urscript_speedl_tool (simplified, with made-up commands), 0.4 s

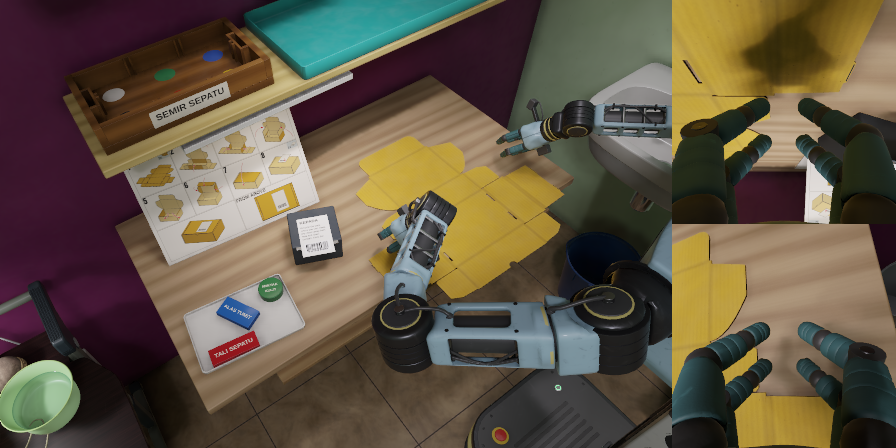R 418 969 1030, -50 76 42, 84 29 46, 22, tips 19 -19 131, 19 19 131, -19 19 131, -19 -19 131. L 91 962 727, -27 87 40, -83 0 -56, 22, tips 19 19 131, 19 -19 131, -19 -19 131, -19 19 131. Base. Camera 1786, -4 78 63, 100 5 0

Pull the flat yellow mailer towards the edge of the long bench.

right: speedl(in_tool([0.042, -0.046, 0.067, 0.44, -0.06, 0.58]), a=5)
right: rq_move(205)
right: set_thumb([0.000, 0.000, 0.000])
right: set_index([0.000, 0.000, 0.000])
right: set_middle([0.000, 0.000, 0.000])
right: set_ring([0.000, 0.000, 0.000])
left: speedl(in_tool([0.157, -0.180, -0.079, -0.01, -0.17, -0.01]), a=5)
left: rq_move(204)
left: set_thumb([0.000, 0.000, 0.000])
left: set_index([0.000, 0.000, 0.000])
left: set_middle([0.000, 0.000, 0.000])
left: set_ring([0.000, 0.000, 0.000])
set_base([0.000, 0.000, 0.000])
